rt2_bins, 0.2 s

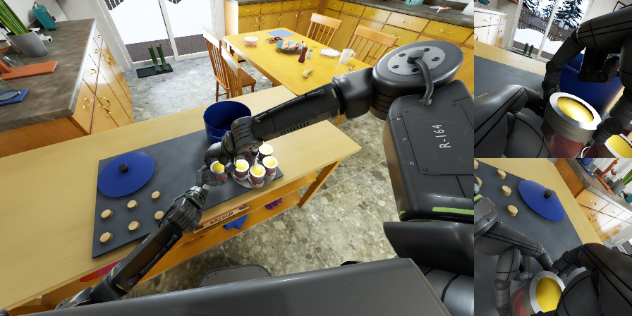R 453 15 128, -2 -2 -100, 55 83 -3, 49, tips 14 9 104, 19 70 105, 5 70 105, -9 36 47, -18 35 43. L 455 18 83, 44 -77 -46, -87 -50 0, 65, tips 12 -1 105, 20 -78 106, 5 -78 106, -8 -33 53, -18 -33 48. Base. Camera 128 -9 583, 61 -8 -79, -12 -99 0

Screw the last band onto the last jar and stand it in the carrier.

0 129 130 129 128 127 173 148 128 128 128 128 128 128 128 128 128 128 128 128 128 128 128 128 128 128 126 128 99 58 129 127 128 128 128 128 128 128 128 128 128 129 128 128 128 128 128 128
